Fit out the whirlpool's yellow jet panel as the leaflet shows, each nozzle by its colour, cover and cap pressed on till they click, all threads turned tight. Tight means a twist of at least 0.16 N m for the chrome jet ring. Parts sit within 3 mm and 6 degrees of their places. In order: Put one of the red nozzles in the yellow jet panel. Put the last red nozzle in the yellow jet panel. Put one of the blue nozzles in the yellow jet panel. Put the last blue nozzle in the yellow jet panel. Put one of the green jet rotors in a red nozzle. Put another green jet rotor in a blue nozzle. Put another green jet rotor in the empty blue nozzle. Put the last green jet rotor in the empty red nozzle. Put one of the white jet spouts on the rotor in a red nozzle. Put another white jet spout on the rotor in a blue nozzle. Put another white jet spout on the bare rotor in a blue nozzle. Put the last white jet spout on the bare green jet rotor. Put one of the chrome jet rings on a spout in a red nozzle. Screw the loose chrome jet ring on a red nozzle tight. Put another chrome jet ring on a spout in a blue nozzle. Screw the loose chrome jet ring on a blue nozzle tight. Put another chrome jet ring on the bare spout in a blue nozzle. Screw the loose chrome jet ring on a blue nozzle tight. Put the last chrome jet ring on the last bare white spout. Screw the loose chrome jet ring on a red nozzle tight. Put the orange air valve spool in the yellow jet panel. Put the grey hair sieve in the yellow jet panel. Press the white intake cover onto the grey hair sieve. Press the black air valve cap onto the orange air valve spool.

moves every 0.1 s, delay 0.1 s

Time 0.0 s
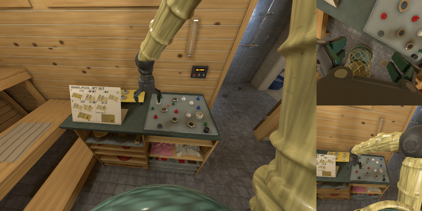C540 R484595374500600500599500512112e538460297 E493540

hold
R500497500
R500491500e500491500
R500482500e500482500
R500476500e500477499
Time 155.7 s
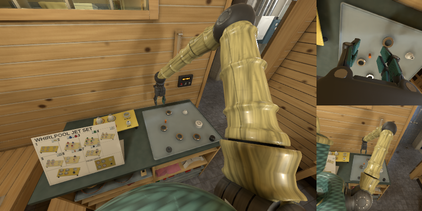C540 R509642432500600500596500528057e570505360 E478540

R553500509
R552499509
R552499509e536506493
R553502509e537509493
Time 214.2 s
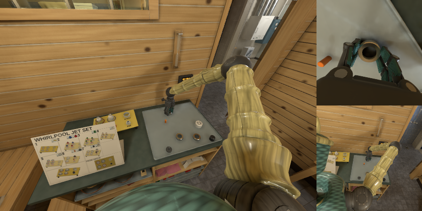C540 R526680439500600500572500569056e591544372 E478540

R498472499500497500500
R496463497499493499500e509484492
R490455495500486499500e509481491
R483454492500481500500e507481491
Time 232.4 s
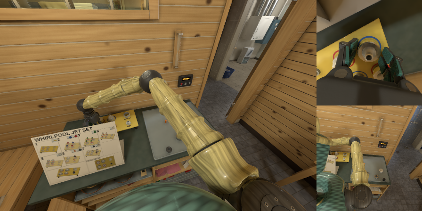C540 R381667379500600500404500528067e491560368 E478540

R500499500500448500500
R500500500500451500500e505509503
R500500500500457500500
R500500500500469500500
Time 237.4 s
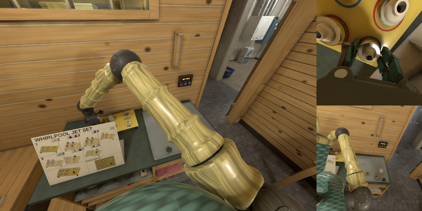C540 R381667379500600500553500415067e470534348 E478540

hold
R500500500500496500500
R500500500500489500500
R500500500500478500500e508506509
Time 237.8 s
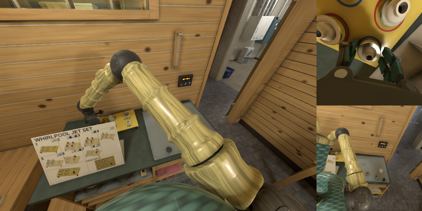C540 R381667379500600500559500420067e471534348 E478540

R500500500500466500500
R500500500500456500500e514512515
R500500500500450500500
R500500500500447500500e516514516
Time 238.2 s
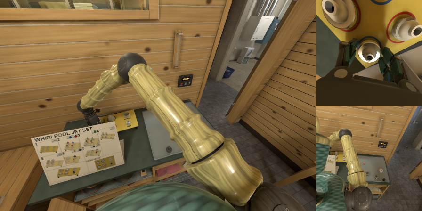C540 R381667379500600500595500469067e476539354 E478540

R500499501500446500500
R500500500500446500500e513516514
R500500500500445500500
R500500500500446500500e512514511
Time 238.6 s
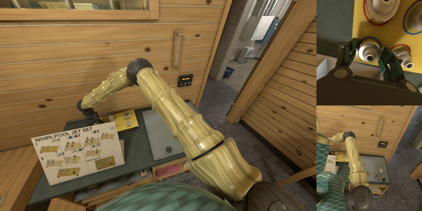C540 R381667379500600500588500547067e482545360 E478540

R500500500500446500500
R500501499500446500500e510514509
R500500500500446500500e512516510
R500500500500446500500
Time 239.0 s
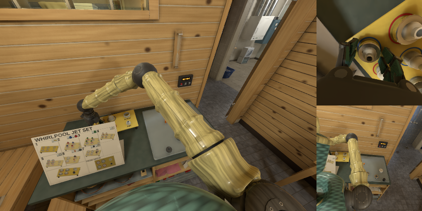C540 R381667379500600500527500596067e486552364 E478540

R500500501500445500500e509513507
R500500499500446500500
R500500499500447500500e507513506
R500500500500448500500
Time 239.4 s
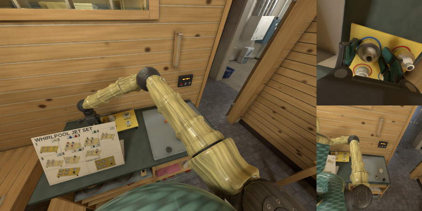C540 R381667379500600500458500591067e488556366 E478540

R500501500500448500500e506513505
R499499500500448500500
R500500500500448500500e506511504
R500500500500449500500
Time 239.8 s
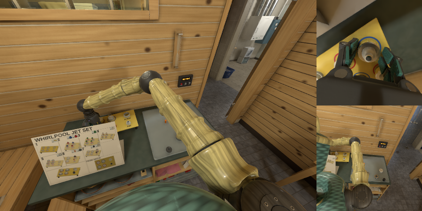C540 R380667379500600500406500535067e491561368 E478540

R501500500500449500500e504508503
R500499500500449501500
R500500500500454500500e504510503
R500500499500463500500
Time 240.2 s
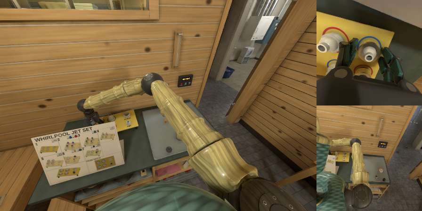C540 R381667379500600500411500455067e493565370 E478540

R500500500500479500500
R500500500500493500500
R500500499
hold
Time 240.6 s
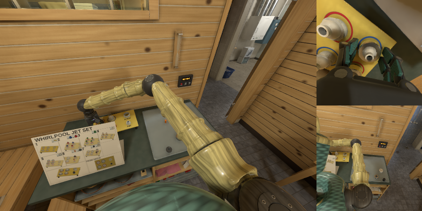C540 R381667379500600500421500439067e493566370 E478540

hold
R499500500500500500483
hold
R500500499
hold
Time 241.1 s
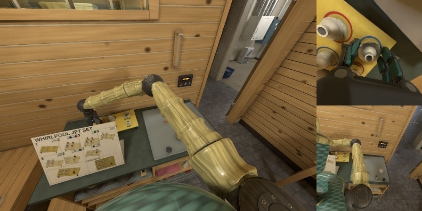C540 R380667379500600500421500439055e493566370 E478540

R500500499500501500500
R500501499500508500494
R500501499500517500500
R500502499500529500500e500497499
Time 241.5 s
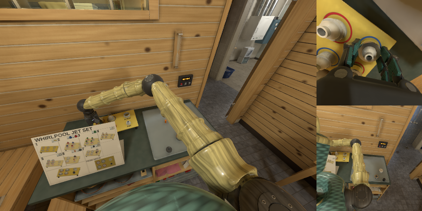C540 R380667379500600500418500443055e493566370 E478540

R500502499500540500500
R500502499500547500500e498494498
R500501499500551500500
R500501499500552500500e497491497
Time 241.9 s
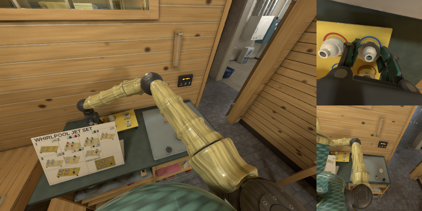C540 R380667379500600500400500493055e492563369 E478540

R500501499500553500500e496492497
R499501499500553500500e496493497
R499501499500552500500
R499501499500553500500e494489495
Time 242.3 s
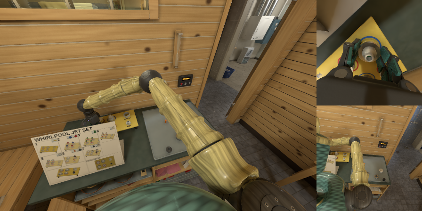C540 R381667379500600500424500565055e490560368 E478540

R499501499500553500500
R499501499500552500500e493488494
R498501499500553500500
R498501500500553500500e492489493
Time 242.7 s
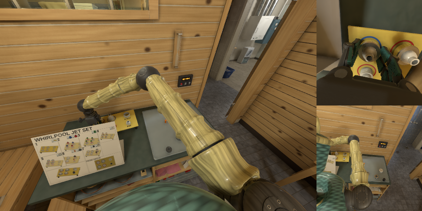C540 R381667379500600500492500600055e488554366 E478540

R498501500500553500500
R498501500500553500500e491488492
R498501500500553500500
R499501500500553500500e490486490
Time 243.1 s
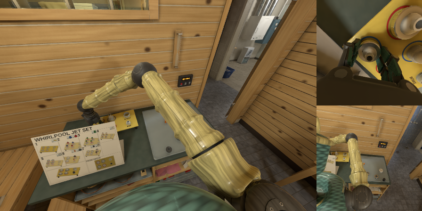C540 R381668379500600500572500569055e483547362 E478540

R499501500501552500500
R499501500501552500500e489487489
R499501500500552500500
R499501500500553500500
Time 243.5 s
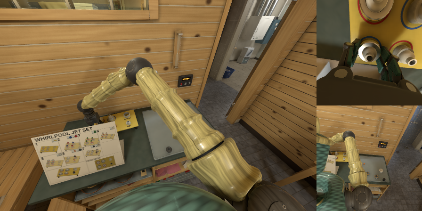C540 R381668379500600500600500499055e478542357 E478540

R499501500500552500500e486486485
R500501500500549500500
R500500500500542500500e488490487
R500500500500532500500
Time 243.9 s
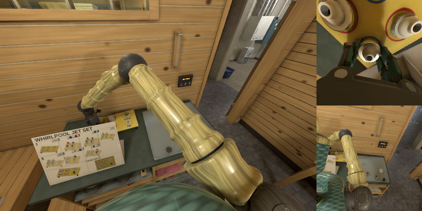C540 R381668379499600500574500433056e473536351 E478540

R500500499500523499500
hold
R499500499500504500500
hold
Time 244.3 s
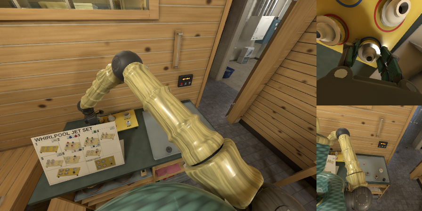C540 R381668379500600500555500416055e471535349 E478540

hold
R500500500500501500522
hold
hold
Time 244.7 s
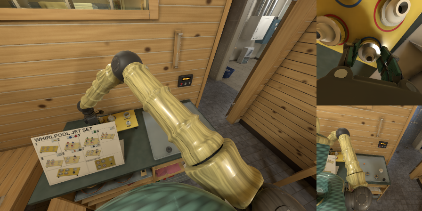C540 R381668379500600500554500416058e471535349 E478540

hold
R500499500
hold
hold
hold
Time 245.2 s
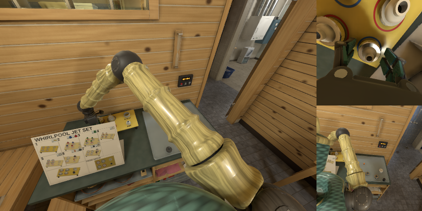C540 R381668379500600500553500415077e471535349 E478540

R500494500
R500486499e505491500
R501474499500499500500e509484500
R503464500500497500500e512478499
R508458502500493500500e517472499
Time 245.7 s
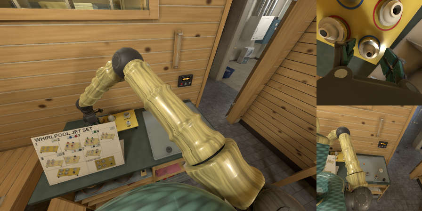C540 R381660379500600500554500416077e474528348 E478540

R515458502500490500500e523471502
R526467504500488500500e530473506
R537477507500487500500e536476510
R546487508499486500500e541480514
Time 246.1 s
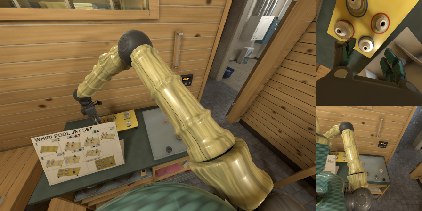C540 R387645380500600501565501424077e483519349 E478540

R551494509499486499500e543484515
R553498509500486499500e544487515
R554500508500486500500
R555500507499486500500
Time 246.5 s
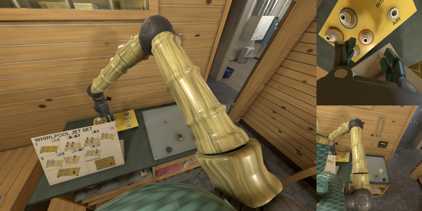C540 R411642384500600501581501441077e506509356 E478540

R555500505499486499500e546491510
R555500503500486499500e546491508
R554500500500486499500e546491506
R554500496500486499500e547491504
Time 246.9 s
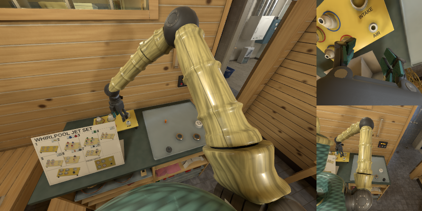C540 R435642387499600500591501460077e526504359 E478540

R555500494500486499500e547491502
R555500493500486499500e548491499
R554500491500486499500e548493498
R554500491500486499500
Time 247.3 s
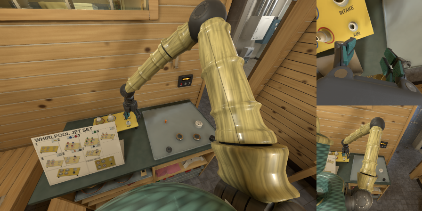C540 R458642384500600501598501480077e547501359 E478540

R555500491499486499500
R554500491499486499500e551498494
R554500491500486500500e553500492
R554501491500486500500e553501490
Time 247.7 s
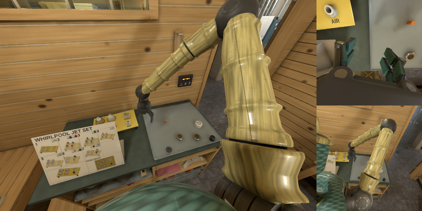C540 R482642380500600500600500501077e570500356 E478540

R554500491500486499500e553502488
R554500491500486499500e553504485
R554500491500486499500e555505482
R554502491500486499500e554508481
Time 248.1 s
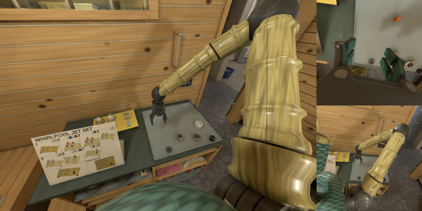C540 R505642376499600500597501522077e594501350 E478540

R554504492500486499500e554511479
R552509492500486499500e549514480
R548516493500486498500e543516483
R541526494500486498500
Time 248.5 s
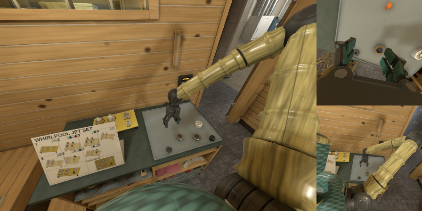C540 R528645373499600500590501543077e616508341 E478540

R533534496500486499500
R523537497500487499500e509520508
R514535498500490499500e501520513
R508527499500493499500
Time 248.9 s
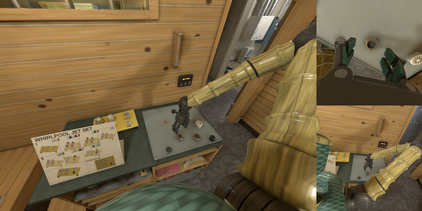C540 R540657371499600500581501558077e621514342 E478540

R504517499501496500500
R500507500501498500500
hold
hold
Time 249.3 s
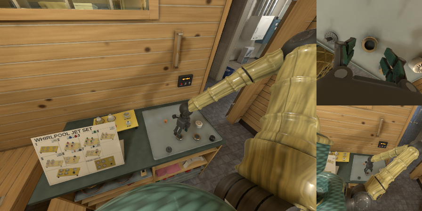C540 R542666371500600500576500565077e620519346 E478540

hold
hold
R500504500
R500511500
